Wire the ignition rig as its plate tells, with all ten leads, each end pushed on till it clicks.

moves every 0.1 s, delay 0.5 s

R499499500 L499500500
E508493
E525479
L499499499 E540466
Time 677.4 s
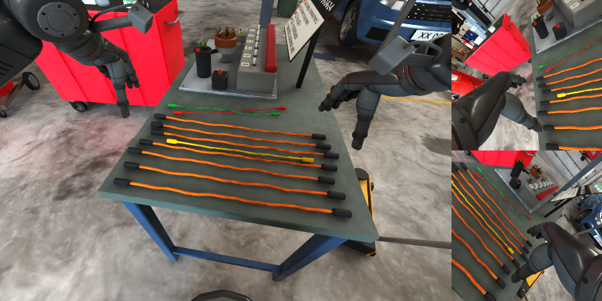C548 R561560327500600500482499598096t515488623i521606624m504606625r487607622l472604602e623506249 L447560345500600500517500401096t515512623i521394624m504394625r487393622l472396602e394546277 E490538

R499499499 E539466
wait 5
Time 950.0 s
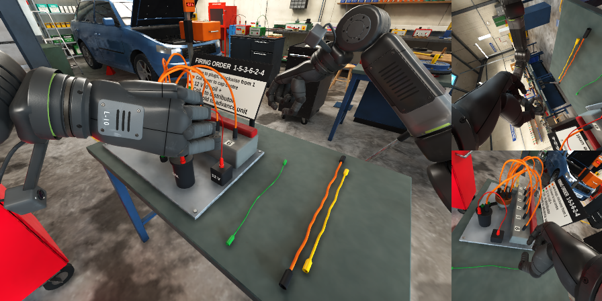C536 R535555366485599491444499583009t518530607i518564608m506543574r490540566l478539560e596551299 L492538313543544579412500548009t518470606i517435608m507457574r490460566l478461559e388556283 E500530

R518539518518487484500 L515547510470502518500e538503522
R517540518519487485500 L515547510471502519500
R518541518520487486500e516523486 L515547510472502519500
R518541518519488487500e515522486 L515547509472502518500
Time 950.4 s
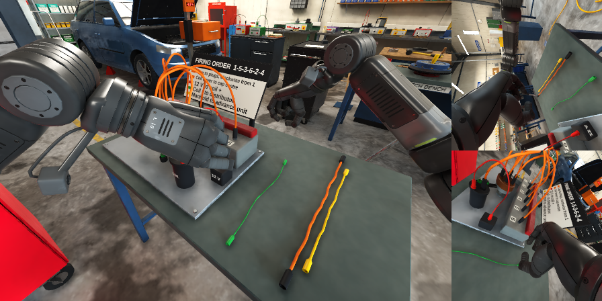C536 R542569374507599509431498572009t518530607i518564608m506543574r490540566l478539560e599557297 L497556316532577555414500551009t518470606i517435608m507457574r490460566l478461559e399556292 E500530

R517539517517490489500 L514547509473502518500
R513535516514492491500 L512546507475502517500
R510531513509495495500 L508544502480502513500
R508529512505497498500 L502541498486501509500e525518501
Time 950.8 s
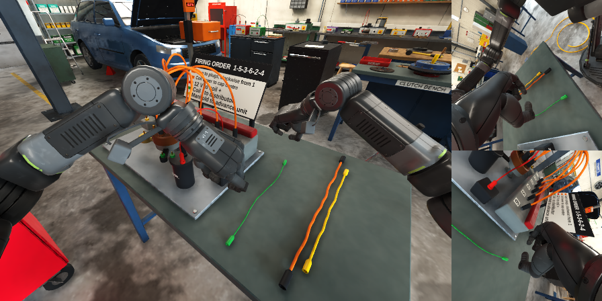C536 R550585383524590537418499558009t518530607i518564608m506543574r490540566l478539560e604567293 L502577319510598516416500553009t518470606i517435608m507457574r490460566l478461559e415558301 E500530

R505527510503499501500 L496537493492500504500e506518498
R504525509 L492533490e494518496
R503520507 L491528489499500499500
R502513505501500501500 L493520492
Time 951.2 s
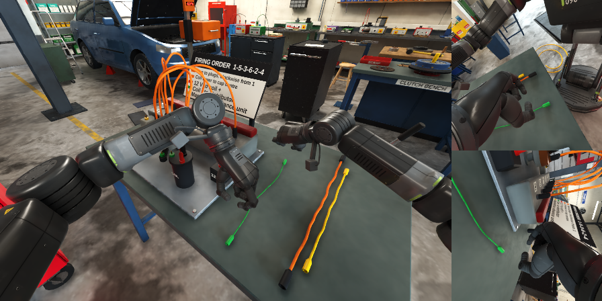C536 R556600391530575559411499546009t518530607i518564608m506543574r490540566l478539560e607574288 L506596321485596478417500556009t518470606i517435608m507457574r490460566l478461559e434565305 E500530

R501508502 L496513494500500499500
L498506497
R499498500 L499501498
hold
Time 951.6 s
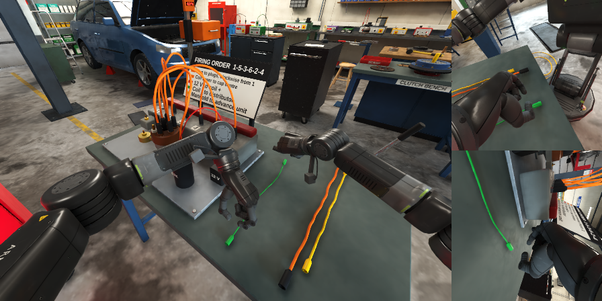C536 R559612396528573562410497544009t518530607i518564608m506543574r490540566l478539560e605579289 L505611318480593468418502557009t518470606i517435608m507457574r490460566l478461559e434573304 E500530

hold
hold
hold
hold
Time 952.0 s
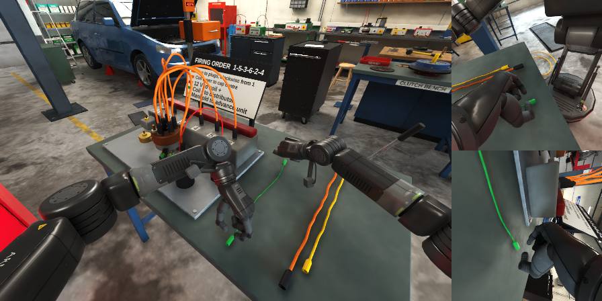C536 R560615397528573562410496544009t518530607i518564608m506543574r490540566l478539560e604580289 L504616316481593468418503557009t518470606i517435608m507457574r490460566l478461559e433575303 E500530

L498498499
R498498498
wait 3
R498503500 L499504499
R497509501499501500500 L500510500
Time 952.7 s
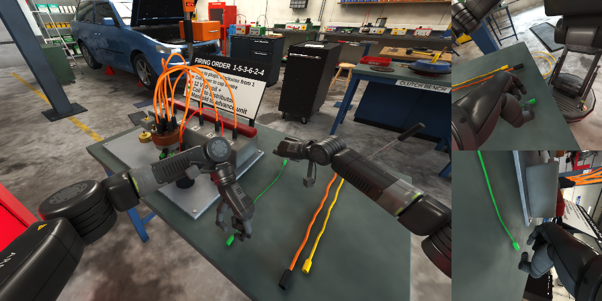C536 R560615397528573562410496544009t518530607i518564608m506543574r490540566l478539560e604580289 L503616316481593468418503557009t518470606i517435608m507457574r490460566l478461559e432575303 E500530

R497514501 L500515500
R499516500t499502500i500497500 L500516500t500498500i500503500
R499515499t500505500i501495500 L500515499t500495500i501505500
R499511499i501495500 L500512499500500499500i501505500
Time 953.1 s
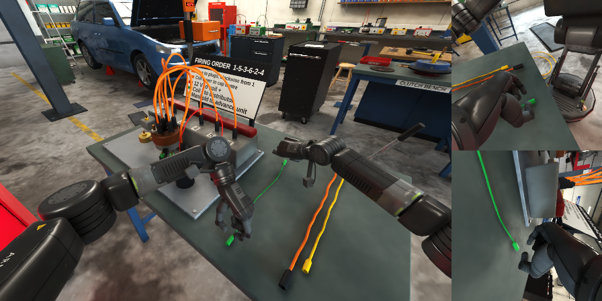C536 R559616397528573562410496544009t518530607i518564608m506543574r490540566l478539560e604580289 L503617316481593468418503557009t518470606i517435608m507457574r490460566l478461559e432576303 E500530

R499504499t500503500i501495500 L499506499i501505500
Ri500495500 Li500505500
Rt500501500i500495500 Lt500501500i500501499
Rt501500498i501498498 Lt500499498i500504497m500500499r500500499
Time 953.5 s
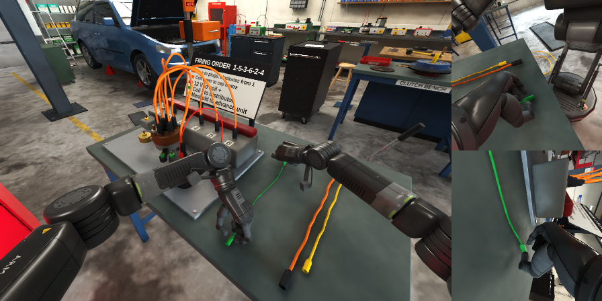C536 R559622397528574561411497545006t517532607i518562608m506543574r490540566l478539560e602583289 L504623316481593467418503557006t518468606i518438608m507457574r490460566l478461559e433579303 E500530

Rt501505497i501494496m500500497r500500498l501500498 Lt501494496i502508495m500500497r500500497l501499498
Rt502510494i502490493r500500497 L499500499t501491495i502511494
R500502498500500499500m500500497l501500497 Lt500495498i501506497m500500497r500500497l501499497
Rt501511495i502488494m500500497r500500497 Lt500496499i501504499m500500497r500500497
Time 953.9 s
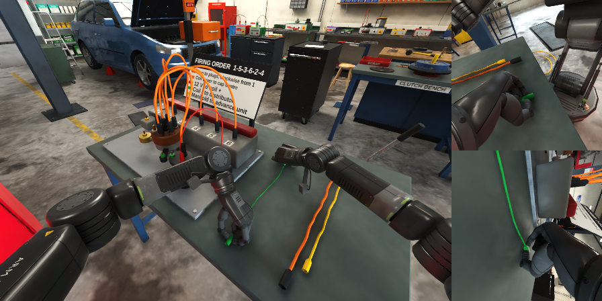C536 R559623398528573562411496545002t517534607i518558609m506543574r490540566l478539560e602583289 L504625317482593467418504557001t518465606i518442608m507457574r490460566l478461559e434580303 E500530

Rm500500497r500500497l501500497 Lm500500497l500500498
Rm500500497 Lt500495498i501506498m500500497r500500497l500500498
R500501499499500500500m500500497r500500497l500500498 L499498499t500493497i501508496m500500497l500500498
R500499499497500501500m500500497l500500498 L499496499502500499500t500492496i501509495m500500497r500499497l500499498
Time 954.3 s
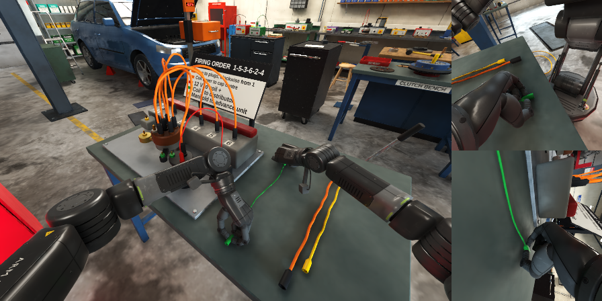C536 R559623398528573562411496545001t517535605i518558607m506543571r490540563l479539558e602583289 L504625316482593467418504557000t518465605i519444607m507457571r490460563l479460557e434580302 E500530

R499495498493500503500 L499493499506500496500t501493497i502507496m500500497l500499498
R498489496488500505500t502511494m500500497r500501498l500501498 L499489498510500493500t501496499i501504498m500500497r500499498l500499498e481493499
R495483493482500508500t502509495i502490494 L498486497514500491500m500499498r500499498l500499498
R492480490476499511500t501506497i501494496m500501498r499501498 L497484496517500489500
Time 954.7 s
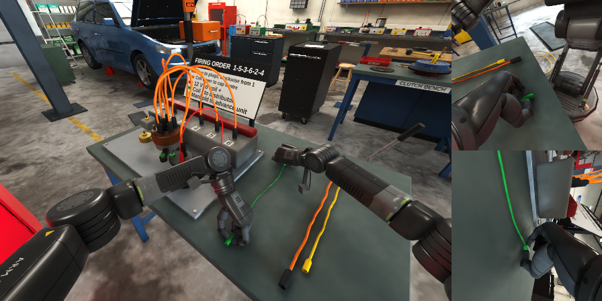C536 R559623398528573562411496545001t517535606i518557608m507543568r490540560l479539555e602583289 L504625316482593467418504557000t518465605i519444607m507457567r490460560l479460554e434580303 E500530

R488477485472500514500t500505498i501494497r499501499l500501499 L496484496520499487500m500499499r499499499
R485474481471502515500m500501499 L496484495522499486500t501495498m500499499r499498499
R482469477471505515500i501495498r500501499l500501499 L496482494522499486500t501495497i501505498
R481463473473508515500i501495497r500502499l500501499 L496477494521500486500i501504498
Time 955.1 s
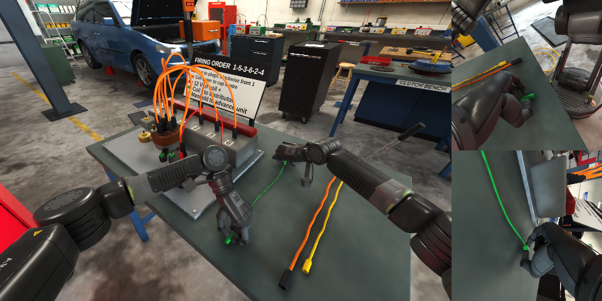C536 R558620396523584549411498546001t518535606i519557608m507544564r491541558l479540552e600579292 L504621316489597480418503557000t518465606i519444607m507456564r490459557l478459552e426578301 E500530

R479457469475511516500i501494497e499482504 L496469494520500486500
R479457468478512515500t501506497i501493496e507486499 L495463493519500487500i500504498
R480458469480514515500t501508496i502492495 L495458492519500487500
R482461471482517515500t501509495i502491494 L495457492519500486500
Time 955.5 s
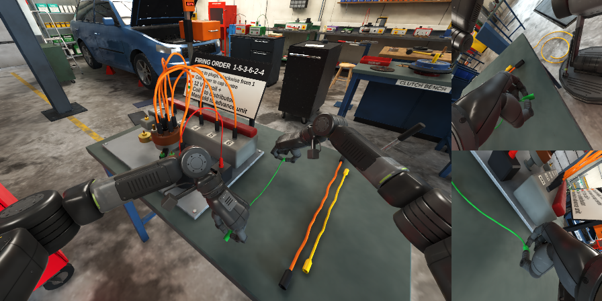C536 R552611388505599511413499549001t517535606i518557608m507545563r490542557l478541551e592571299 L504615316507599510418501557001t518465606i519444607m507455563r490457556l478458551e413577297 E500530

R485465474486521513500t501510495i502490494 L495458494518501487500e478491487
R487469478490525511500t501509496i502491495 L496458497517501488500e482490489
R489472481493530509500t500505498i501494497 L498457502515500489500
R490474484495533509500t500504498i500495497 L500459509513500490500
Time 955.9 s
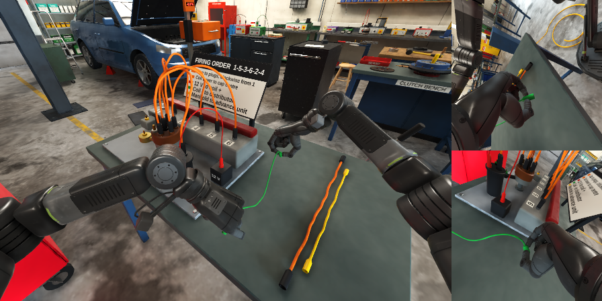C536 R543594374482596480423499563001t518535606i518557608m507545563r490543556l478542551e595566299 L503600314526589537418500557001t518465606i519444608m507455563r490457556l478458551e401575291 E500530

R491476485496534508500t501505498i500494497 L502461516511500492500
R490476485497534508500t501506497i501493496 L503462522509500493500
R490475484498534508500t501508496i502492495 L504462524508501494500
R490476484499534508500t501509495i502491494 L503462524507501494500
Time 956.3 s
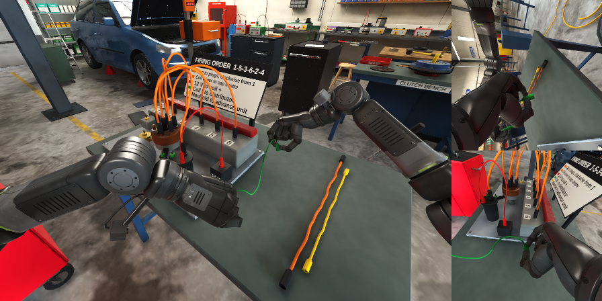C536 R537581365459588476449499586001t518535606i520557608m507545563r490543556l478542551e605566292 L502582314540572557418500557001t518465606i519444608m507455563r490457556l478458551e393571286 E500530

R489475484501534508500t501510495i502490494 L503462525508500494500
R489476484501534508500t501511494i502489493e495486506 L504462525508500494500e510488509
R489475485502534508500 L504463524508500495500
R489475485503534507500t501513494i502488493 L503463524508500495500
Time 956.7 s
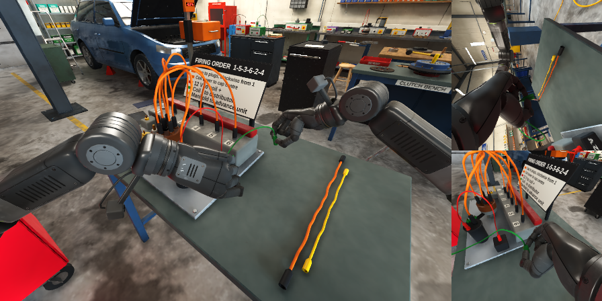C536 R532571360443582497494499600001t518534606i519557608m507545563r490543556l478542551e614564285 L503566323547559566419500558001t518465606i519444608m507455563r490457556l478458551e395568288 E500530

R489478486504531506500t501512494 L502467521507500495500
R491482488503525505500 L502472517506500495500
R493487491502518503500 L502480512505500497500
R496492495501510502500 L501488506503500498500
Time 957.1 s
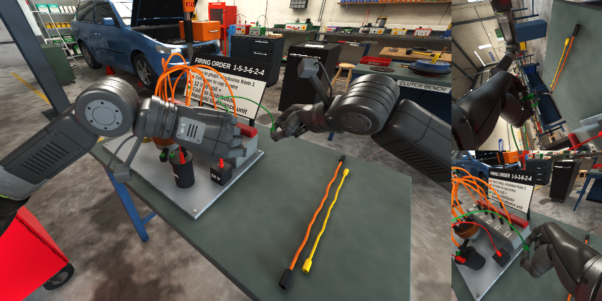C536 R528561355439575527541499591001t518535606i521557608m507545563r490543556l478542551e613559287 L505551334552548571419500558001t518465606i519444608m507455563r490457556l478458551e399563292 E500530

R498497497500505501500t501511495i502489494 L501494502
R500499499t501507497i501493496
R500499499t501506498i501494497
hold
